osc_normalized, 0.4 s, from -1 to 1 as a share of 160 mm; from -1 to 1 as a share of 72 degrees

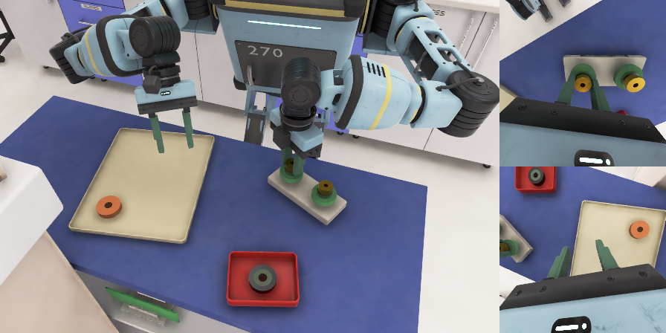R 500 -163 139, 43 20 -88, 44 -90 0, 48. L 443 72 71, 1 0 -100, 71 71 1, 29. Base. Camera 1022 109 697, -65 -15 -74, -21 98 -1

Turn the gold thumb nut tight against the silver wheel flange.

[0.000, 0.000, 0.000, 0.000, 0.000, 0.000, 0.13, 0.000, 0.000, 0.000, 0.000, -0.001, -0.003, -0.09, 0.000, 0.000, 0.000]
